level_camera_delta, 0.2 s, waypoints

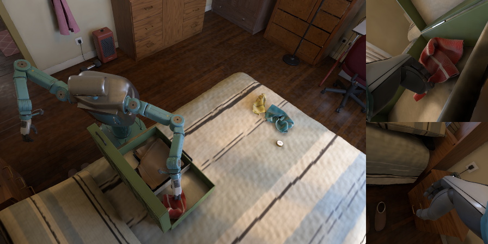R -883 1318 848, 1 100 7, -15 7 -99, 42, tips 15 18 124, 21 75 126, 4 75 125. L 58 1375 494, 4 99 -14, -28 15 95, 3, tips 14 -35 124, 20 -54 124, 4 -50 126. Base. Camera 1409, 6 79 61, 100 -7 0

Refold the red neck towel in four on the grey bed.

R500500500500500500501t500499500i500500500m500500500 L502486500497502499498t502484494i500508497m501507497 B500500500
